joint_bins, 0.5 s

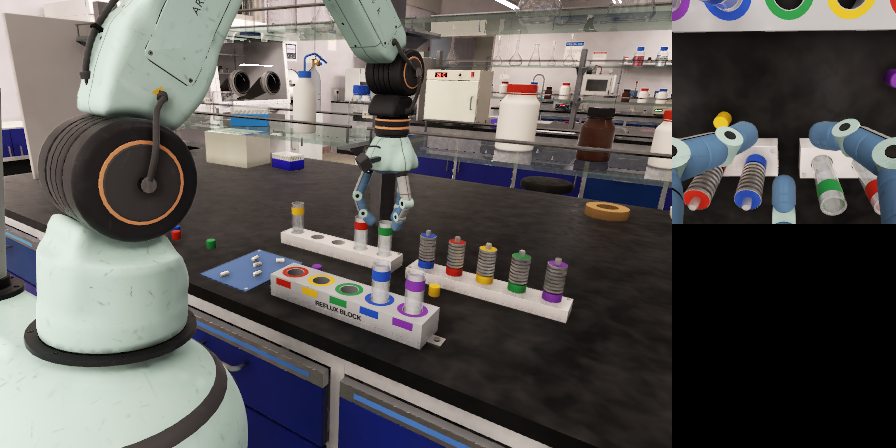R joints 10 16 111 1 45 -70, 422 -79 960, 0 -1 -100, 52 86 -1, 42, tips 0 -29 146, 25 14 146, -25 15 146. Torso joints 260. Base. Camera -284 -437 1205, 79 53 -31, 56 -83 2

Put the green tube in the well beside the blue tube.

107 169 66 124 149 152 75 128 128 128 128 128 128 128 128 128 128 128 128 128
